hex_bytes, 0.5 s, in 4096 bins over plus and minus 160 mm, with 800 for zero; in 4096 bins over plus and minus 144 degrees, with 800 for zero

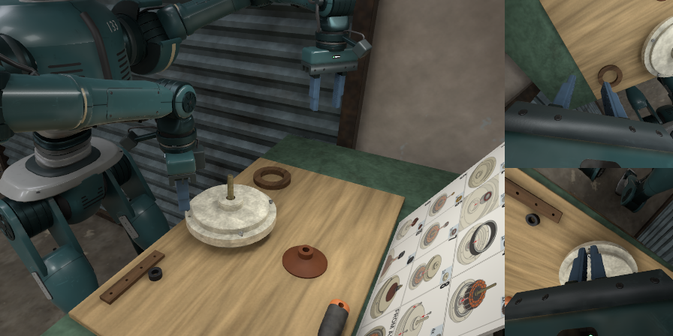R -132 406 585, 0 100 0, -25 0 97, 8. L 163 273 780, 0 100 0, -94 0 -34, 45. Base. Camera 1318, 0 49 87, 100 0 0

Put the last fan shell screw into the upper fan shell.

7F77FA8417FC7FD7FBFFF800800800800800800979800800800
